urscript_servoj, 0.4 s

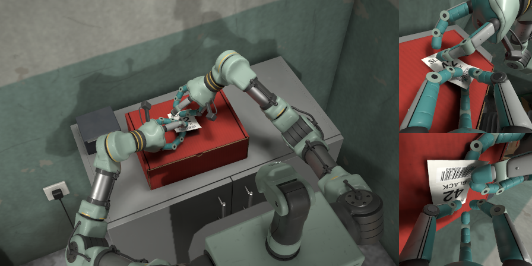R joints 65 13 -34 84 102 -110 28, 623 -2 147, 27 61 -74, 45 60 66, 18, tips 0 -17 146, 15 9 147, -15 8 146. L joints 50 29 -35 102 -113 74 -76, 557 16 149, 25 -89 -37, -36 -44 82, 15, tips 0 15 146, 13 -7 146, -14 -9 146. Torso joints 265. Base. Camera -324 308 1302, 57 -23 -79, -40 -92 -2
servoj([1.1352, 0.2309, -0.5994, 1.4697, 1.7752, -1.9269, 0.4923]) # right
rq_move(223) # right
set_thumb([0.000, -0.017, 0.146]) # right
set_index([0.015, 0.009, 0.147]) # right
set_middle([-0.015, 0.008, 0.146]) # right
servoj([0.8737, 0.5061, -0.6046, 1.7801, -1.9733, 1.2867, -1.3248]) # left
rq_move(228) # left
set_thumb([0.000, 0.015, 0.146]) # left
set_index([0.013, -0.007, 0.146]) # left
set_middle([-0.014, -0.009, 0.146]) # left
set_torso([0.265])
set_base([0.000, 0.000, 0.0000])

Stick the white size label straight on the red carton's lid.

servoj([1.0941, 0.2328, -0.5970, 1.4805, 1.7423, -1.9003, 0.4627]) # right
set_index([0.014, 0.008, 0.147]) # right
set_middle([-0.015, 0.008, 0.147]) # right
rq_move(202) # left
set_thumb([0.000, 0.020, 0.146]) # left
set_index([0.018, -0.010, 0.146]) # left
set_middle([-0.024, -0.013, 0.146]) # left
set_base([0.000, 0.000, 0.0003])
